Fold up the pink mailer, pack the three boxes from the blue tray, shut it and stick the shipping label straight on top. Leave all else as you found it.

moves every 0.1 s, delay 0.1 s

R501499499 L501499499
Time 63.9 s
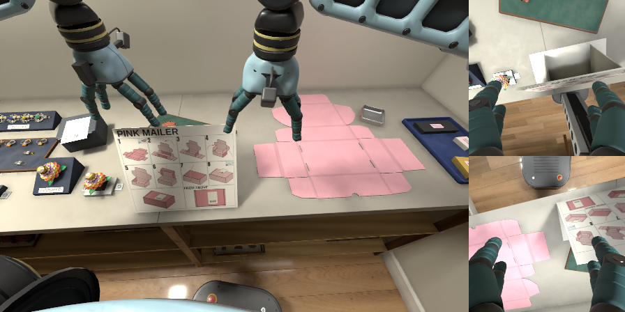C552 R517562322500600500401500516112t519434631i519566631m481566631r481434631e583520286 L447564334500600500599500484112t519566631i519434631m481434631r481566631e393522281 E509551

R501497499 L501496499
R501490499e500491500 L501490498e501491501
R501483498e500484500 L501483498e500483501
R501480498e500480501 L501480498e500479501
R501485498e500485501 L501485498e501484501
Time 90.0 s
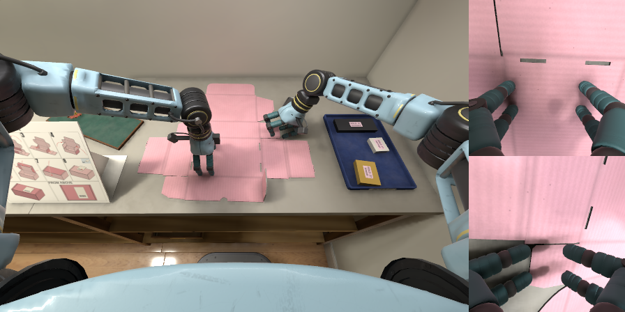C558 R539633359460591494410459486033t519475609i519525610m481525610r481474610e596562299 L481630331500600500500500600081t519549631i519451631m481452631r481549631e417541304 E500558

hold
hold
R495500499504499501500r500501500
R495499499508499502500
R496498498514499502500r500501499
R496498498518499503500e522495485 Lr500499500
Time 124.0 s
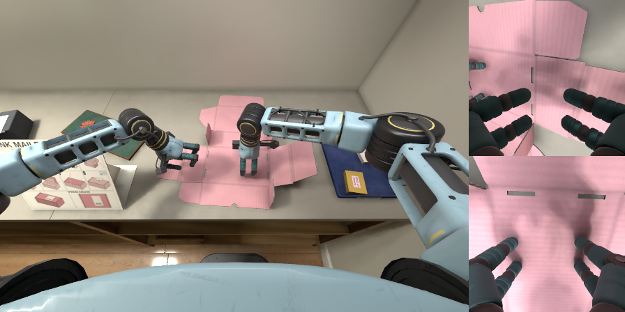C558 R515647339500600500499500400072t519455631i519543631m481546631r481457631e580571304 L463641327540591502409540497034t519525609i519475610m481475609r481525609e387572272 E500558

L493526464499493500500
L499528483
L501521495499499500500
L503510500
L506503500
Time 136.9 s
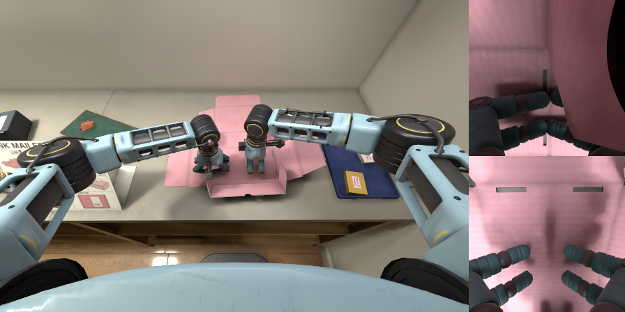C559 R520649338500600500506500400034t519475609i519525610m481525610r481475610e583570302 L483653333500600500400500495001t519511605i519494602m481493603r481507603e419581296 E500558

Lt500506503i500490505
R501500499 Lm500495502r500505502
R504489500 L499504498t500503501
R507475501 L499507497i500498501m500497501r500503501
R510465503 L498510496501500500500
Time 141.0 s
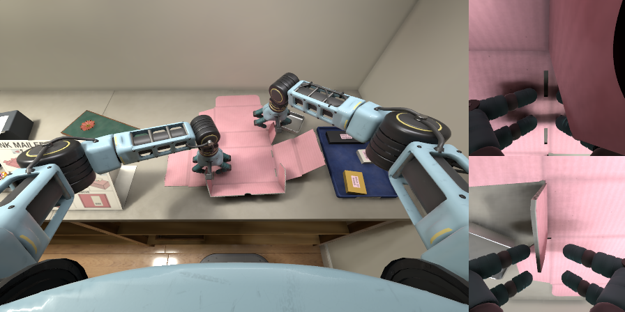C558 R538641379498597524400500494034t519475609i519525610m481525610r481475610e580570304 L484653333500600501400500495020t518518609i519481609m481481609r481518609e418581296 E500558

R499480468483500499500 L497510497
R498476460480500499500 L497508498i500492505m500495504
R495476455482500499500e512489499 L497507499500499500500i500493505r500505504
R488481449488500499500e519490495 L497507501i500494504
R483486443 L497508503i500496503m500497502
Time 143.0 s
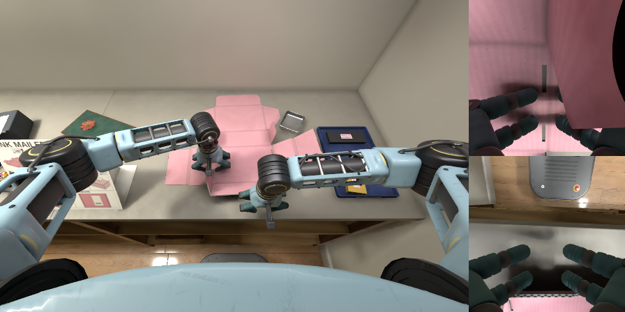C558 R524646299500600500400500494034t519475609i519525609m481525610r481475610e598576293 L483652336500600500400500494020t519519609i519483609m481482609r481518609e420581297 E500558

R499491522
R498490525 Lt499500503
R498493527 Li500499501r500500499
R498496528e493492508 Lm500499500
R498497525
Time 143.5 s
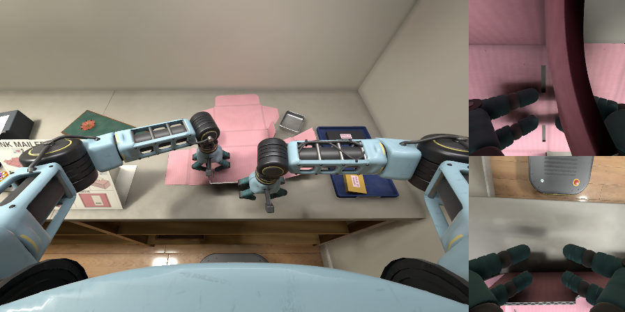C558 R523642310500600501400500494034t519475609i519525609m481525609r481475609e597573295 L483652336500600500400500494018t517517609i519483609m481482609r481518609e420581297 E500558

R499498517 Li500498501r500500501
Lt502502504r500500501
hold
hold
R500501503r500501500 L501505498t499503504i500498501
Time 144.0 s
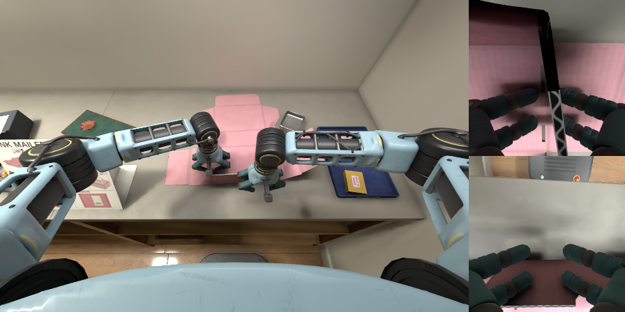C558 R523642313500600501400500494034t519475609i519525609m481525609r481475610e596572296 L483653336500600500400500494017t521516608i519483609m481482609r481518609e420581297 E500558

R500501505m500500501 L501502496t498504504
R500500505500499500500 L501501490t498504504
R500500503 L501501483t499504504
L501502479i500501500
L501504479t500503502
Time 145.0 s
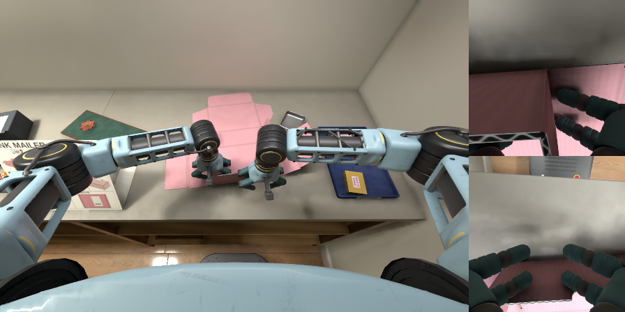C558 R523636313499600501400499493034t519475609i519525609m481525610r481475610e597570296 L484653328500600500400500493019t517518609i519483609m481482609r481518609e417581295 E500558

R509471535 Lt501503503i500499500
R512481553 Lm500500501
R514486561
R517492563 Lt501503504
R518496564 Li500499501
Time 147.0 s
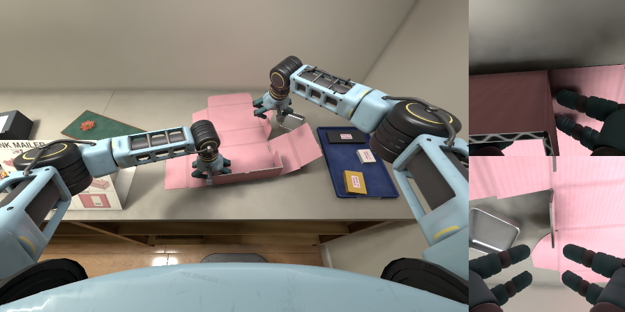C558 R535633383496597526401499489034t519475609i519525609m481525610r481475610e578566305 L484652328500600500400500493020t517518609i519482609m481483609r481518609e417581295 E500558

R489520508500495500500
R494522504
R497523502 Lt501505505
R499516500
hold
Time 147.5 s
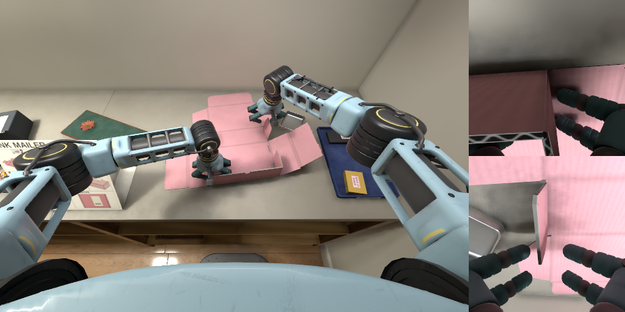C558 R533641385496597526401500485034t519475609i519525609m481525610r481475610e570570306 L484652328500600500400500493020t519518609i519482609m481483609r481518609e417581295 E500558

Lm500498501
R500500500
hold
R500500500t500505500i500495500m500496499r500505500
hold
Rt500505500i500495500
Rt500505500i500495500m500495500r500505500
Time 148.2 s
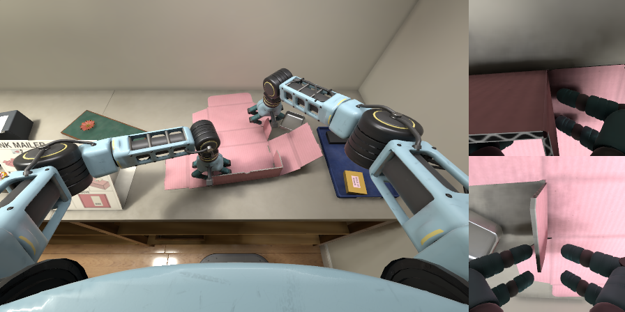C558 R533642385496597526401500485026t519479609i519521609m481523609r481478610e570570306 L484653328500600500400500493020t519518609i519482609m481482609r481518609e417581295 E500558

Rt500505500i500495500m500495500r500505500
Rt500505500i500495500m500495500r500505500 Lr500501500
Rt500505500i500495500m500495500r500505500 Lt500505504
Rt500505500i500495500m500495500r500505500
Rt500505500i500495500m500495500r500505500
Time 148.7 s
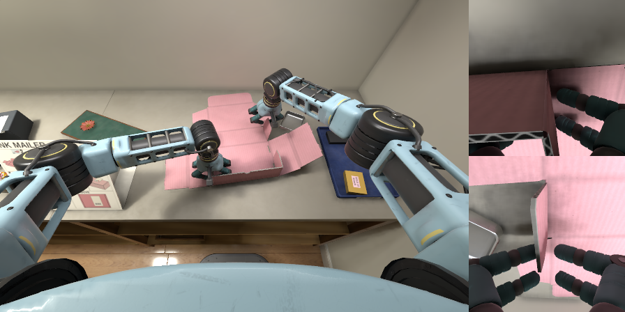C558 R533642385496597526401500485010t519487609i519513609m481515609r481486609e570570305 L484653328500600500400500493020t519518609i519482609m481482609r481518609e417581295 E500558

Rt500505500i500495500m500495500r500505500
Rt500505500i500495500m500495500r500505500 Lm500497502r500500501
Rt500505500i500495500m500495500r500505500 Li500500502
Rt500500499i500499500m500495500r500505500
Rt500499499i500500499m500495500r500504500
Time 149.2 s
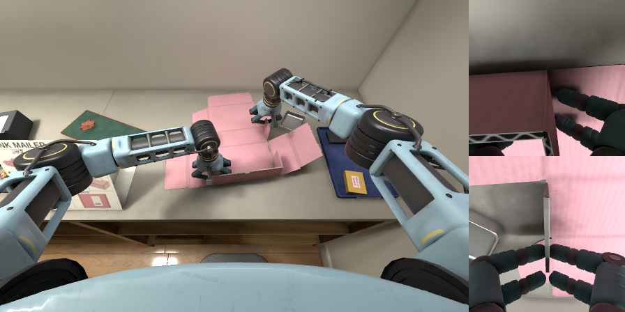C558 R533642385496597526401500485000t519493610i519509610m481509609r481492609e570570306 L484653328500600500400500493020t519518609i519482609m481482609r481518609e417581295 E500558

Rt500505496i500493494m500495495r500505495 Lt500504504
Rt500510493i500486489m500489490r500511489
Rt500512490i500483485m500485485r500515484
Rt500511491m500487487r500514487
Rm500487488
Ri500484486
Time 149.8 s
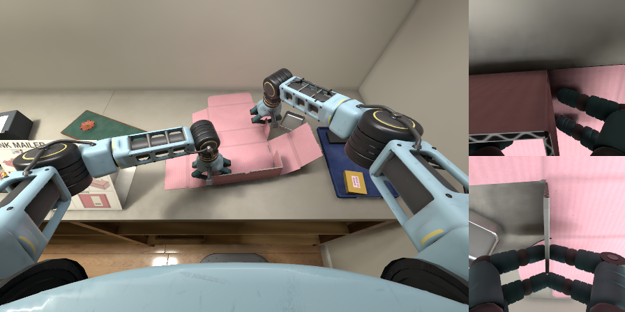C558 R533642385496597526401500485000t519494608i519507608m481505607r481495607e570570305 L484652328500600500400500493020t519518609i519482609m481482609r481518609e417581295 E500558

R500499499501500500500
R500495497507500501500 Li500499502r500499501
R501491494513500502500e536495494
R502488490518500503500
R502487487520500503500 Li500499501
R501487486521500503500
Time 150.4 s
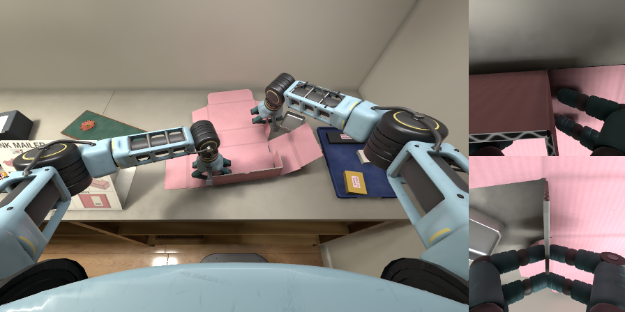C558 R533639383494591542401500486000t519494608i519507609m481505607r481495607e585569302 L484653328500600500400500493020t519518609i519482609m481482609r481517609e417582295 E500558

R500488484521499504500
R500490482516499503500 Lr500501500
R501493479
R501496477500500500500 Lt500504503i500498502
R501500474493500499500 Lm500499502
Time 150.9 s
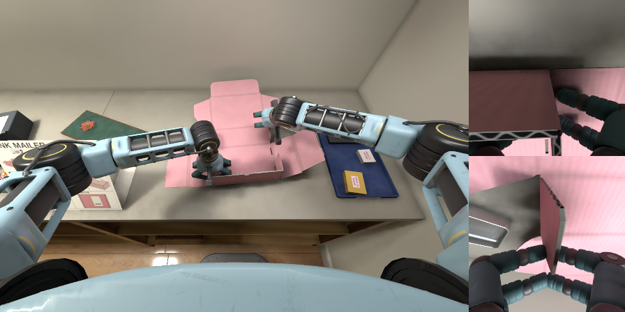C558 R534634376491578562401500485000t519494608i519507610m481505607r481495607e597570296 L484653328500600500400500494020t519518609i519483609m481481609r481517609e416582295 E500558

R501503472490500499500i500483483 Lt500503503
R501505470489500499500 Lm500500503
R500507469490500499500i500482480
R500510470492499499500 Li500497502r500501501
R499513474494499499500t500511493i500480477
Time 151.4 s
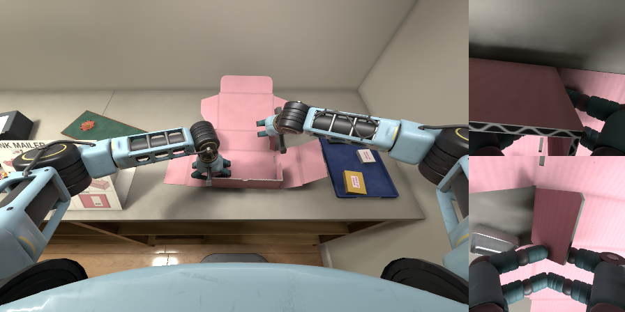C558 R537635364493585553401500486000t519494608i519509613m481505607r481495607e602569293 L483653328500600500400500494020t519519609i519483608m481483609r481517609e416582295 E500558

R498514479495499500500e504501497 Lt500502504m500497503
R497512486t500510495i500479475
Rt500511493i500479477 Li500496503m500496503r500502501
Lt500501504m500495503
R496508494 Lm500495504r500502502
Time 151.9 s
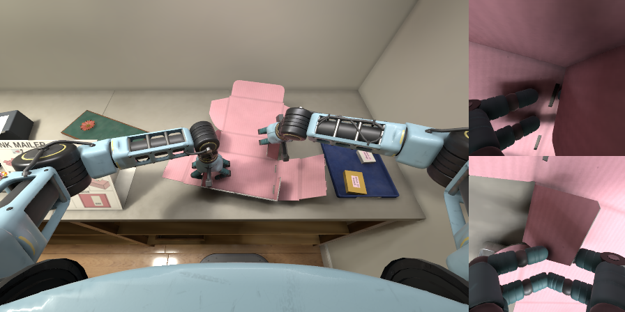C558 R538637359493587549401500486001t519494605i519511614m481505607r481495607e603568293 L483653328500600501400500494020t519519609i519483608m481484608r481517608e416582295 E500558

Li500496504m500494504
Lt500507504i500489504m500487504r500509502
Rt500510496i500479478 L500506499t497520511i500474511m500472511r500523510
R497507495499499500500 L500502499t493529517i500464517m500462516r500532516
R499506495495502500500 L498502499t494529515i500464515m500463514r500532515
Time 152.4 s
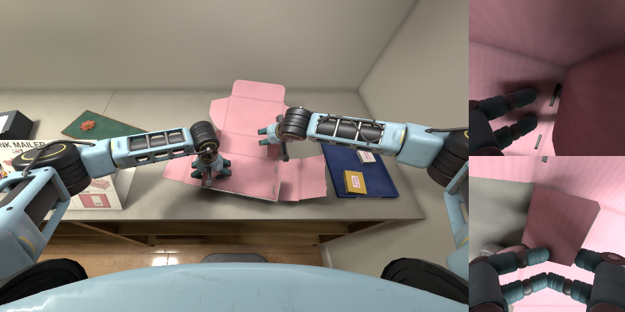C558 R537638358493587548401500487000t519495603i519510614m481505607r481495607e603568293 L484651328500600501400500494040t518526616i519471616m481470616r481531616e416581295 E500558

R501503497491506500500 L495507500i500470509m500470508r500526509
R504501500488509500500t500506499 Lt499522504m500482503r500517504
R505500501487510500500 L493513501t500521502i500486502m500501501r500509502
R506499501486510500500 Lt500521501i500493501m500513499r500503501
R506498500486510500500 L493513500t502507501i500510502m500518503r500489502
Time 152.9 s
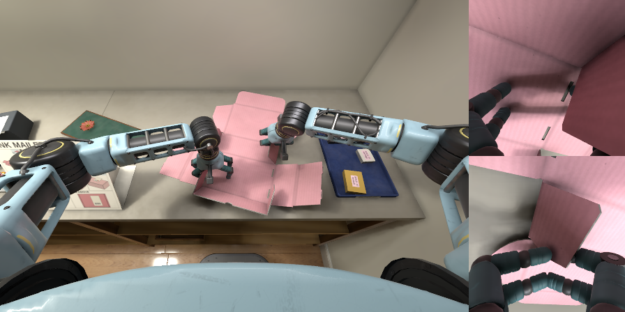C558 R539639357497593536400498498000t519497604i519510614m481505607r481495607e599568295 L484649328500600500400500493073t516536625i519448625m481445625r481554626e416580296 E500558

R507498499486510500500 L493512499t502499499i500520500m500519502r500479500
R507498499486511500500 L494510498t502496499i500523500m500518502r500475500
R507498499486511500500 L494510498
R507497500487510501500 L496509498i500514499m500516500r500482499
R505497500491506501500t500508495 L497508498t500499499i500508499m500513500r500487499
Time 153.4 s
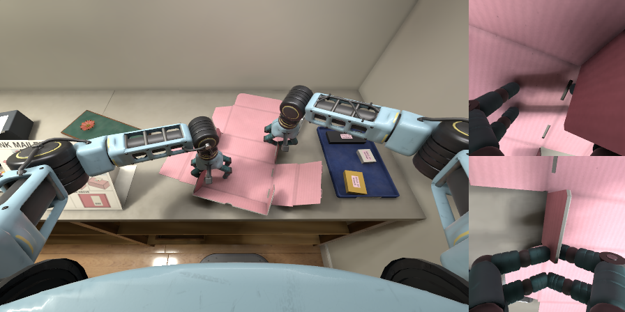C558 R544639356501599515401499516000t519497605i519509614m481505607r481495607e597567297 L484648328501600501400501493055t518534624i519463625m481455627r481542625e415580295 E500558

L497506498t500501499i500504499m500511500r500492499
Li500502500r500497500
L496504497t500502500i500499500m500508500r500501500
L497506497t500502501i500498500m500507500r500502500
L497509498t500502501i500497500m500506500r500503500
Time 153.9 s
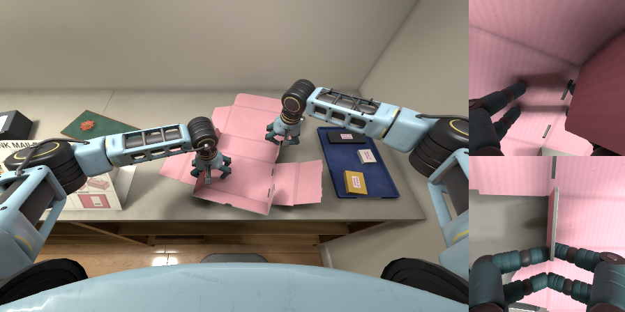C559 R545638355501600509402499520000t519497605i519509614m481505607r481495607e597567296 L484648327502600501400502493053t518536623i519466624m481456626r481534625e415580294 E500558

L498513498t500502500i500497500r500503500
L498516498i500496500
L497517498m500505501
Lt500501501r500503501
Lt500502501m500504501r500503501
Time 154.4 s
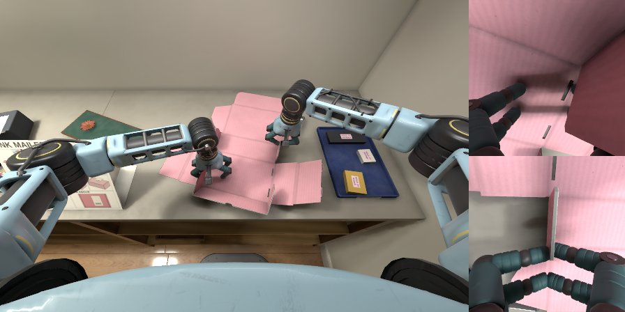C558 R545639356501600510402499520000t519497606i519510614m481505607r481495607e597567298 L484649329502600502400502493054t519537623i519467623m481457625r481535623e415581295 E500558

hold
Li500495501r500504501
R500498501501501499500
R498496496507504497500
R495493491515506495500 Lm500503501
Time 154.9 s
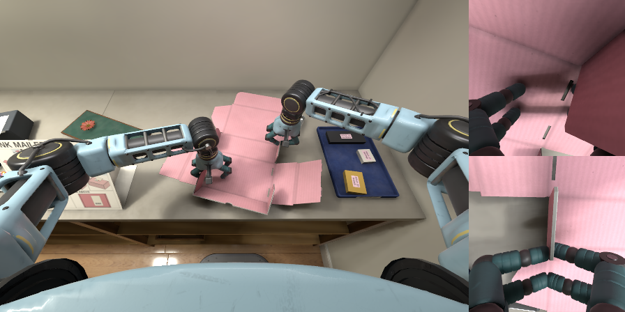C558 R545638356502599513402499522000t519497606i519509614m481505607r481495607e597567297 L484649329501600501400501493055t519537623i519466623m481457624r481535623e416581295 E500558

R495490487519505495500 Lr500504501
R494489485520503495500t500508493i500480479
R494491484519501495500e511496493
R494492483518500494500 Li500495501
R494494482517499495500
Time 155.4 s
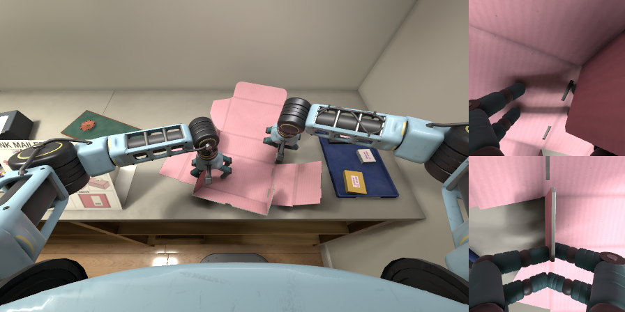C558 R543634351510591539404499526000t519497605i519509613m481505607r481495607e603566294 L484649328501600501400501494055t518537623i519466623m481457624r481535623e416580295 E500558

R494497482514500496500
R493500481510500497500t500507494i500481480
R493502482506500498500
R495503487503499498500
hold
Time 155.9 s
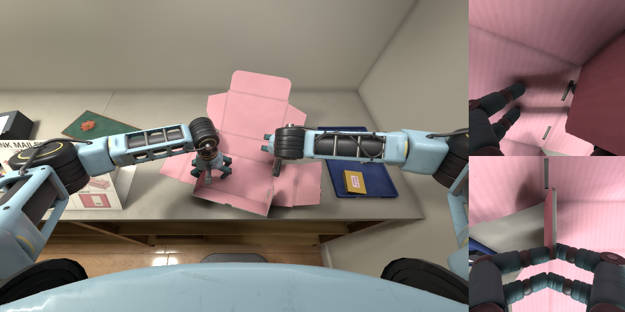C558 R541632344514582556404499526000t519497604i519509613m481505607r481495607e604568293 L484649329501600501400501494055t518537623i519466623m481457624r481535623e416581296 E500558

hold
hold
R497507491495501501500
R496509485492502502500
R495512481487501503500
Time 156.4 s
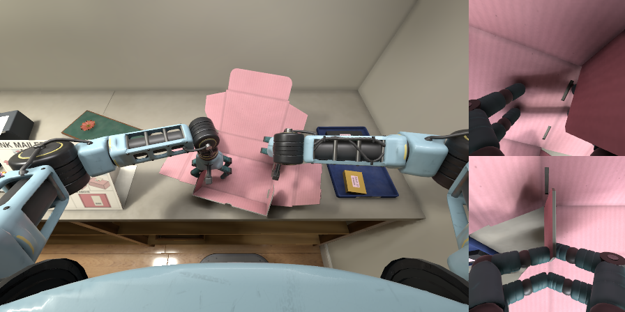C558 R541633342514583554404498527000t519497604i519509613m481505607r481495607e604568292 L484649329501600501400501494055t518537623i519466623m481457624r481535623e416581296 E500558

R495513482485500503500
R495515483483499503500t500507496i500481482
R495515484484499503500
R496512489488500502500
R498510494493500501500
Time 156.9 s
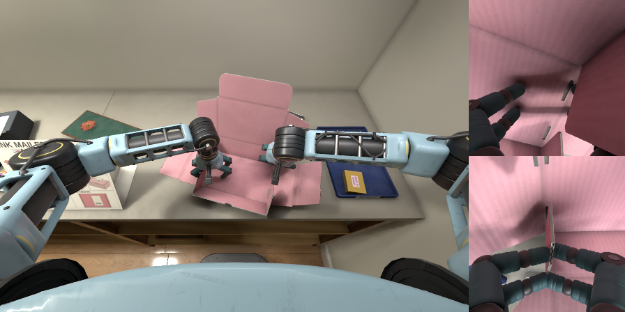C558 R539637334509593535404499528000t519497605i519509612m481504604r481495607e604569292 L484649329501600501400501494055t518537622i519466623m481457624r481535623e416581296 E500558

Rt500508494m500489493
hold
hold
L497505498t500496498i500503499m500512500r500496499
L496496498499500501500t500488496i500515496m500525497r500484496
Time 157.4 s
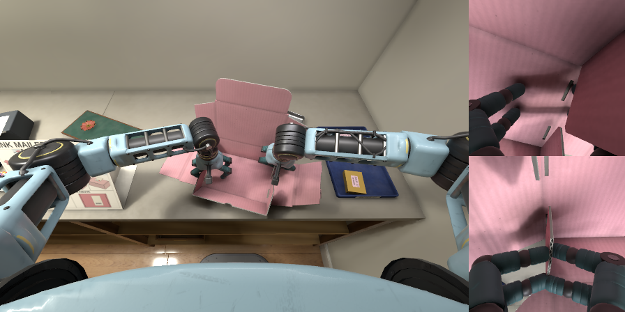C558 R538637334509594533404499528000t519497605i519509612m481505603r481495606e604569292 L484649329501600501400501494055t518537622i519466623m481457624r481535623e416581296 E500558

Rt500507496i500481480m500489495r500513490 L494490497499504501500t500480492i500527490m500537490r500472490
L492486497500510501500t500483492i500526488m500533487r500473488
L491485495500514500500t500490493i500515489m500518488r500484489
L489487495500516500500t500482483i500519476m500518475r500481476
L489488495500517500500t500477482i500518479m500517478r500482479
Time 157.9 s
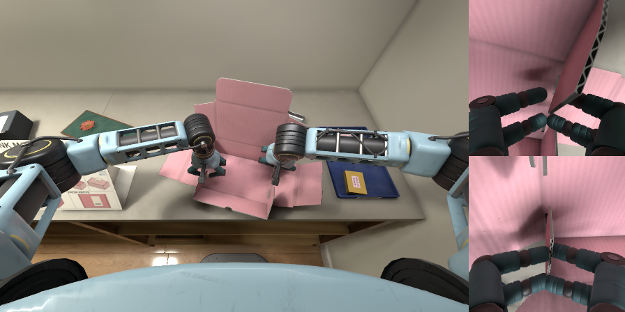C558 R539637333509594533404499528000t519497605i519509612m481504603r481495606e605569291 L480643326500600501401500512000t518511608i519497605m481495608r481505607e412578294 E500558

L490490496500515500500t500482488i500513487m500515483r500485484
Lt500486492i500511491m500514487r500487489
L498497499
Li500514489
R500500500500500500500 Li500514488
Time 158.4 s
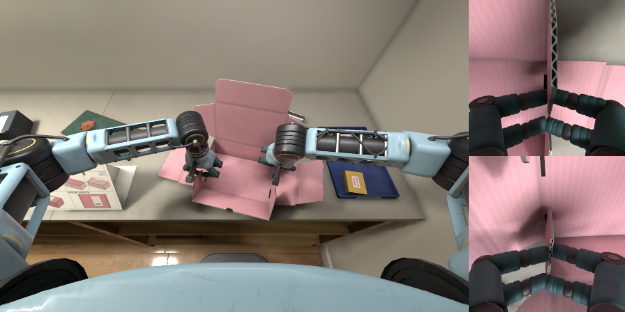C558 R539637333509594533404499528000t519497605i519509612m481504603r481495606e605569291 L478641325500600501403500522000t519508609i519496606m481495607r481504606e409576293 E500558

hold
hold
hold
hold
R499503497 L499499498501501500500
